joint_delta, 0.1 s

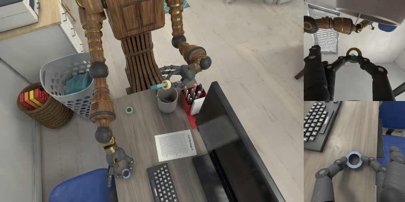R joints 54 10 36 21 -49 65, 869 -333 25, 68 9 -73, 18 -98 4, 33, tips 0 -27 144, 23 89 140, 0 24 146, -23 90 140. L joints 14 1 103 89 -71 -146, 576 21 219, 30 -95 11, 95 28 -14, 8, tips 0 13 144, 23 -87 141, 0 -13 146, -23 -78 145. Torso joints 646. Camera 1010 -177 928, -46 10 -88, 33 94 -7

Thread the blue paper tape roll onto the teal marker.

R472502591495442524485t500513496i500494504m500481494r500498501 L500500500501500500492t500479491i500500500m500537476r500499500
